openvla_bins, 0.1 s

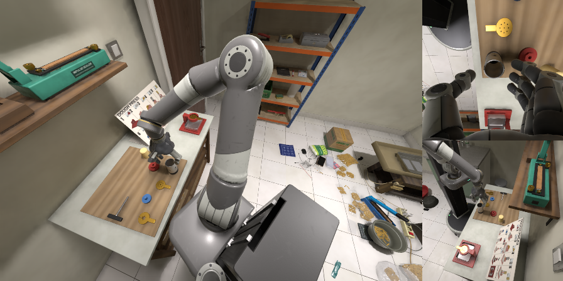R -231 100 764, 0 61 79, -94 -26 20, 73, tips 0 -49 176, 30 47 178, 0 47 178, -30 47 178. Base. Camera 1627, 0 -61 -79

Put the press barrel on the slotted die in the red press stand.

129 133 134 128 128 128 124 128 128 128 128 128 128 128 128 128 128 128 128 128 128 128
